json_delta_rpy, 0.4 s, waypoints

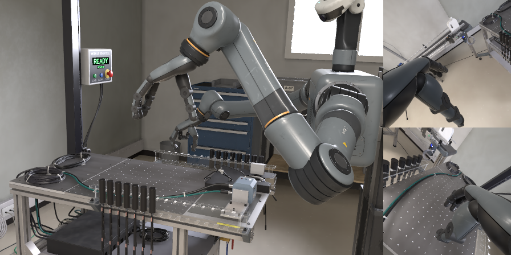R 582 -283 151, 0 -1 -100, 100 4 0, 56, tips 16 11 123, 27 83 124, 6 83 124, -13 40 67. L 462 393 414, 0 0 -100, -100 0 0, 96, tips 17 13 122, 29 -106 123, 6 -107 125, -18 -107 121. Base. Camera 224 1211 570, 21 -95 -21, -97 -22 3

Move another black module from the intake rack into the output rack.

{"right": {"position": {"x": 20.6, "y": 101.3, "z": -13.5}, "rotation": {"roll": 0.4, "pitch": -0.2, "yaw": 32.3}, "thumb": {"thumb_x": 0.1, "thumb_y": 0.1, "thumb_z": 0.0}, "index": {"index_x": -0.4, "index_y": 0.2, "index_z": 0.0}, "middle": {"middle_x": 0.0, "middle_y": -0.2, "middle_z": -0.1}, "ring": {"ring_x": -0.2, "ring_y": 0.0, "ring_z": 0.1}}, "left": {"position": {"x": 0.2, "y": 0.1, "z": -0.1}}, "base": {"forward": -0.1, "left": 0.0, "turn_left": 0.0}}
